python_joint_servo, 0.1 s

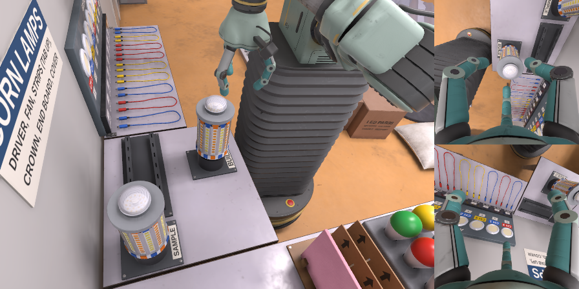R joints 128 4 -102 54 -103 133 92, 521 -22 1239, 0 0 -100, 0 100 0, 142, tips 0 -82 147, 71 41 147, -71 41 147. L joints 141 69 -111 118 -111 134 46, 344 363 1134, 0 0 -100, 70 72 0, 70, tips 0 43 147, 37 -22 147, -37 -21 147. Torso joints 342. Base. Camera 450 822 1449, -11 -66 -75, -99 9 7
right.servo_j([2.234, 0.074, -1.774, 0.951, -1.800, 2.323, 1.608])
right.gripper.move(0.142)
right.move_thumb(0.000, -0.082, 0.147)
right.move_index(0.071, 0.041, 0.147)
right.move_middle(-0.071, 0.041, 0.147)
left.servo_j([2.459, 1.196, -1.929, 2.057, -1.936, 2.336, 0.804])
left.gripper.move(0.070)
left.move_thumb(0.000, 0.043, 0.147)
left.move_index(0.037, -0.022, 0.147)
left.move_middle(-0.037, -0.021, 0.147)
torso.move(0.342)
base.move(0.000, 0.000, 0.000)

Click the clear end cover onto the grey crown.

finish()
